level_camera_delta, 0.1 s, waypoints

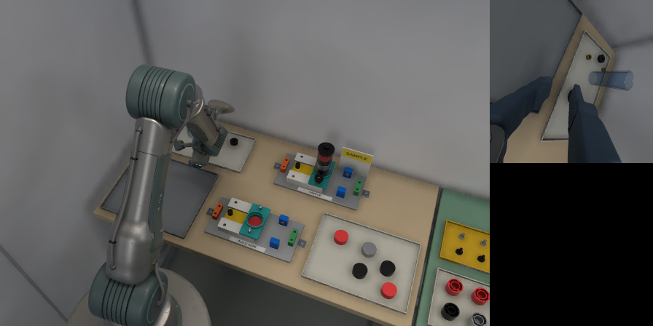R -171 1167 944, -25 82 51, 22 -47 86, 34. Base. Camera 1261, -2 79 61, 100 2 0

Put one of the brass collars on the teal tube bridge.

R450506572504540537500 B501501500
